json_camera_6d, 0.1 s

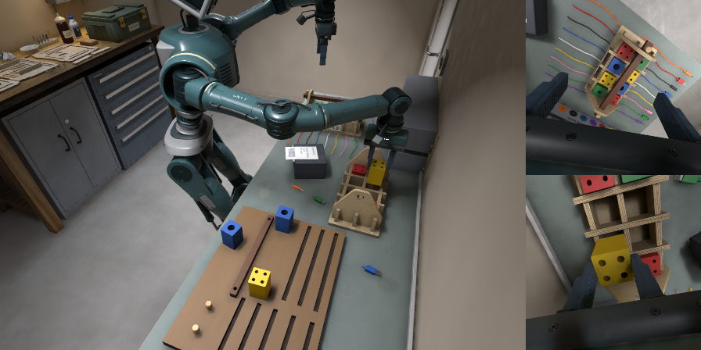R 353 -34 964, 3 76 65, -92 -23 31, 43. L 219 -450 1194, 3 76 65, 5 -65 76, 110. Base. Camera 1599, -3 -76 -65
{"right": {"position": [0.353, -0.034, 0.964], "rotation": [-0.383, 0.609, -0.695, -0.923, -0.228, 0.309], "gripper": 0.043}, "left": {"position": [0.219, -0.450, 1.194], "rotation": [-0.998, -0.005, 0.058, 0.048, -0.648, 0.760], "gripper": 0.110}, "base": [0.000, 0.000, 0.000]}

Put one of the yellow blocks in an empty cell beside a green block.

{"right": {"position": [0.353, -0.031, 0.967], "rotation": [-0.382, 0.610, -0.695, -0.924, -0.226, 0.309], "gripper": 0.033}, "left": {"position": [0.219, -0.450, 1.194], "rotation": [-0.998, -0.005, 0.058, 0.047, -0.647, 0.761], "gripper": 0.110}, "base": [0.000, 0.000, 0.000]}
